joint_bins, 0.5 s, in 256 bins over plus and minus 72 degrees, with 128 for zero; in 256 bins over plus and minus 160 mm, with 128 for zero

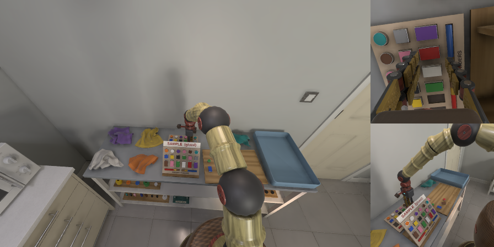R joints 1 36 32 65 0 47 110, 723 -10 875, 0 0 -100, -93 36 0, 45. Torso joints 246. Base. Camera 61 174 1742, 70 -16 -69, -22 -98 0

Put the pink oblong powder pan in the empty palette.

144 117 134 141 128 121 126 88 128 128 128 128
